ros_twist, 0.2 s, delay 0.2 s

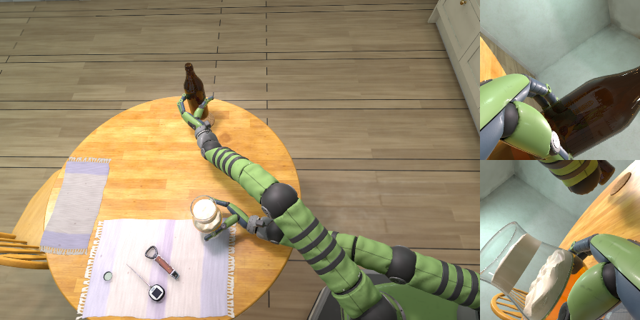R 337 736 84, -34 94 -3, 94 34 0, 94, tips 14 -11 146, 23 101 144, 6 96 144. L 827 789 158, 99 -17 -3, -17 -99 -2, 78, tips 13 6 145, 22 -87 144, 5 -87 144. Camera -8 554 1152, 48 6 -87, 3 -100 -5

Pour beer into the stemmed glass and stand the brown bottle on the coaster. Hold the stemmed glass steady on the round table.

right_twist: {linear: {x: 0.000, y: 0.000, z: 0.000}, angular: {x: 0.00, y: 0.00, z: 0.00}}
right_gripper: {position: 0.079}
right_thumb: {thumb_x: 0.000, thumb_y: 0.000, thumb_z: 0.000}
right_index: {index_x: 0.000, index_y: 0.000, index_z: 0.000}
right_middle: {middle_x: 0.000, middle_y: 0.000, middle_z: 0.000}
left_twist: {linear: {x: 0.005, y: -0.004, z: -0.011}, angular: {x: 0.00, y: 0.00, z: 0.00}}
left_gripper: {position: 0.063}
left_thumb: {thumb_x: 0.000, thumb_y: 0.000, thumb_z: 0.000}
left_index: {index_x: 0.000, index_y: 0.000, index_z: 0.000}
left_middle: {middle_x: 0.000, middle_y: 0.000, middle_z: 0.000}
